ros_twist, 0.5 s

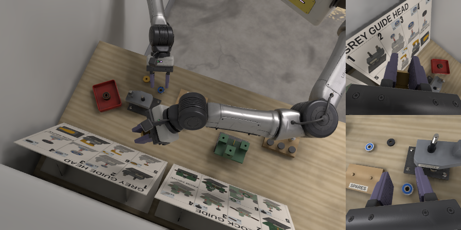R 537 -132 75, 60 55 -58, 68 -74 0, 42. L 749 25 321, 72 -42 -56, -51 -86 0, 22. Camera 859 267 1237, -22 -23 -95, -71 71 0

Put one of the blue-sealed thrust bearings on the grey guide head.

right_twist: {linear: {x: -0.002, y: -0.001, z: -0.012}, angular: {x: 0.00, y: 0.00, z: 0.00}}
right_gripper: {position: 0.042}
left_twist: {linear: {x: 0.000, y: 0.000, z: 0.000}, angular: {x: 0.00, y: 0.00, z: 0.00}}
left_gripper: {position: 0.000}
